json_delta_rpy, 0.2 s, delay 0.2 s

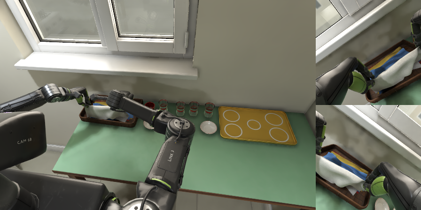R 601 37 116, 12 12 -99, 99 5 13, 0, tips 17 38 124, 17 51 126, 5 47 124, -10 43 56, -22 42 51. L 602 231 117, 11 -13 -98, -99 5 -12, 0, tips 18 -31 124, 25 -45 124, 6 -44 124, -10 -43 56, -22 -42 51. Base. Camera -38 -289 819, 68 15 -71, 17 -98 -5

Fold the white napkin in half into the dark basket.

{"right": {"position": {"x": 8.4, "y": 0.3, "z": -5.6}, "rotation": {"roll": 0.1, "pitch": -1.1, "yaw": 0.0}}, "left": {"position": {"x": 8.5, "y": -0.1, "z": -5.5}, "rotation": {"roll": 0.1, "pitch": -1.1, "yaw": 0.0}}}
